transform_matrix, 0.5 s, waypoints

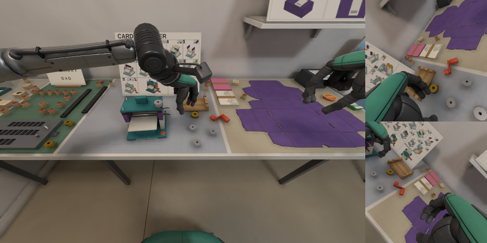R 423 -316 218, 0 0 -100, 97 26 0, 24, tips 15 27 125, 23 66 126, 6 67 126, -10 41 66, -21 39 59. L 521 -13 127, -1 0 -100, -83 55 0, 40, tips 15 -19 124, 23 -75 125, 6 -74 125, -10 -40 66, -21 -39 60. Base. Head 0 32. Camera 197 0 390, 69 0 -72, 0 -100 0
right matrix: -0.262 0.965 -0.001 0.423 0.965 0.262 0.001 -0.316 0.001 -0.001 -1.000 0.218; gripper: 0.024; thumb: 0.015 0.027 0.125; index: 0.023 0.066 0.126; middle: 0.006 0.067 0.126; ring: -0.010 0.041 0.066; little: -0.021 0.039 0.059
left matrix: -0.554 -0.832 -0.005 0.521 -0.832 0.554 -0.005 -0.013 0.007 0.002 -1.000 0.127; gripper: 0.040; thumb: 0.015 -0.019 0.124; index: 0.023 -0.075 0.125; middle: 0.006 -0.074 0.125; ring: -0.010 -0.040 0.066; little: -0.021 -0.039 0.060
base: 0.000 0.000 0.000
head: -0.001 0.553

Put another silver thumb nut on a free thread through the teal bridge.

right matrix: -0.228 0.974 -0.001 0.422 0.974 0.228 -0.002 -0.329 -0.002 -0.002 -1.000 0.215; thumb: 0.015 0.028 0.125
left matrix: -0.206 -0.978 -0.005 0.522 -0.978 0.206 -0.002 -0.028 0.003 0.004 -1.000 0.099; thumb: 0.016 -0.019 0.124; index: 0.023 -0.074 0.125; ring: -0.010 -0.041 0.066
base: 0.000 0.000 -0.001
head: 0.001 0.553
